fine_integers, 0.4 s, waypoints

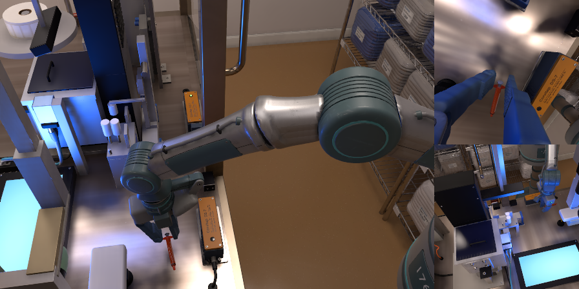R 697 -209 53, -12 -3 -99, -99 -9 12, 22. Camera 660 264 848, -10 -67 -73, -99 14 0
69659,-20903,5286,22445,-20468,-1002,2199

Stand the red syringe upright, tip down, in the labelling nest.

71385,-24879,20042,21060,-18003,4947,1264
